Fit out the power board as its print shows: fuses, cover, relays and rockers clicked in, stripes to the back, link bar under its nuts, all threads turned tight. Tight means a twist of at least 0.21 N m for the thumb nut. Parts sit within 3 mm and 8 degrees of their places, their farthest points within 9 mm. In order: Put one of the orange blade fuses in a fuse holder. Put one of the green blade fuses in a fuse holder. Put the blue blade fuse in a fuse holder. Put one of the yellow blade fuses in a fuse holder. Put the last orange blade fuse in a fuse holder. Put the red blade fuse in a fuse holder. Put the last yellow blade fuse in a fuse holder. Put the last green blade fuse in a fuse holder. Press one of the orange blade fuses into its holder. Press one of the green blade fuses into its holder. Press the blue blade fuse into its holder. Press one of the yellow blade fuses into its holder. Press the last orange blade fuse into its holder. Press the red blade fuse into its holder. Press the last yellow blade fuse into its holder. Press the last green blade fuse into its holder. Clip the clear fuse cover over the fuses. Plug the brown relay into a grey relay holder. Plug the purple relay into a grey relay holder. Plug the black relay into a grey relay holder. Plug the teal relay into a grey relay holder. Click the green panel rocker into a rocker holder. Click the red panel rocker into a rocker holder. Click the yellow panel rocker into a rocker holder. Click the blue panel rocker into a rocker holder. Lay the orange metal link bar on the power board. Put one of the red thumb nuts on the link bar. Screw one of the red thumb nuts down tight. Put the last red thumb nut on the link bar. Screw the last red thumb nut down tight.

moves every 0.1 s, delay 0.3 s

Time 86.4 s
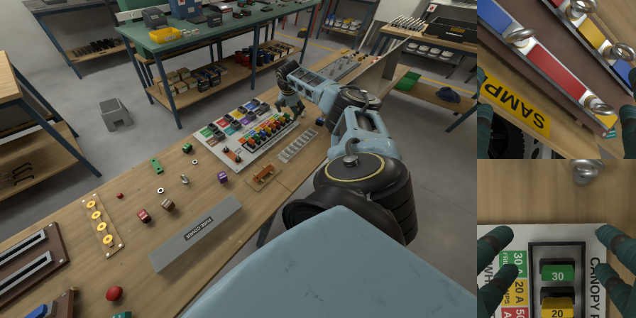C551 R560627423528593526569500427070t519456631i519542631m481544630r481455630e568566337 L380592211500600500504500600112t519566631i519434631m481434631r481566631e408558143 E455551

R466486453493483505500
R458495441491479506500
R453499435489477507500
R450500432488477507500
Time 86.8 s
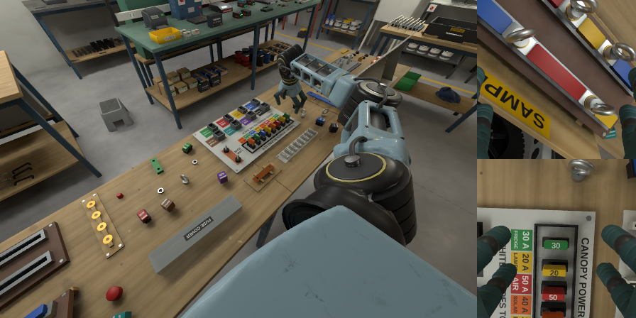C551 R556614418524594526574500432072t519456631i519544631m481544631r481455631e575560334 L381592211500600500504500600112t519566631i519434631m481434631r481566631e408558143 E455551

R450501432488477506500
R450501433487476505500
R451500434487477504500
R452500437487478503500
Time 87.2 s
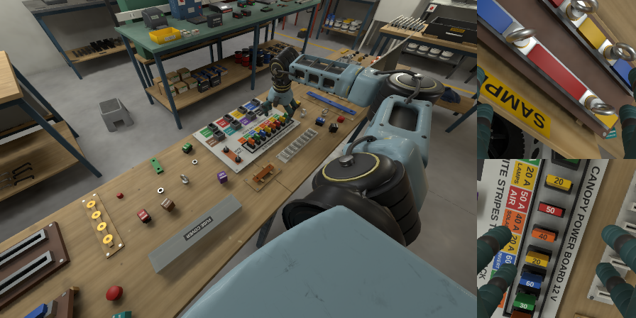C551 R540613397511597520589500454072t519456631i519544631m481544631r481456631e584553328 L380592211500600500504500600112t519566631i519434631m481434631r481566631e408558143 E455551

R458500445489480503500
R468500457491484502500
R479500472494490501500
R490500485496495501500
